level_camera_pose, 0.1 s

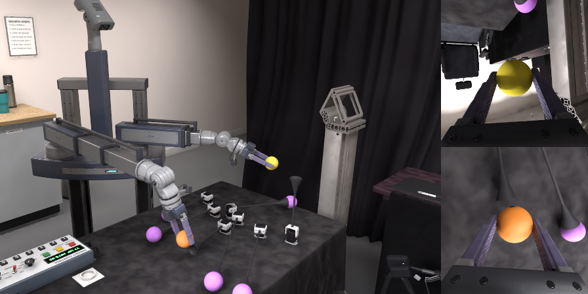R -113 701 1209, 29 96 3, 67 -18 -72, 58. L 233 570 1637, 89 40 -19, 21 0 98, 58. Camera 793, 0 29 96, 100 -1 0
R472675552529596503567482428058 L558642659589540481521500598058

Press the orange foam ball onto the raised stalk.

R472675553529596503568481429048 L558642659589540481521500598048
